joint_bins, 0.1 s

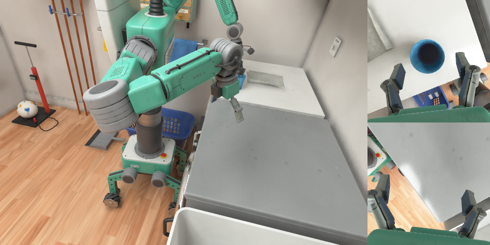R joints 153 85 46 129 -75 -86 5, 367 -409 1019, 20 16 -97, 63 -78 0, 116. L joints 152 -13 18 117 8 -16 -6, 471 103 939, 28 -11 -96, -37 -93 0, 90. Torso joints 263. Base. Camera 256 -1084 1455, -4 80 -60, 99 10 7

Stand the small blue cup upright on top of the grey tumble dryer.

128 128 128 128 128 128 128 255 121 127 127 125 128 132 128 178 128 128 128 128
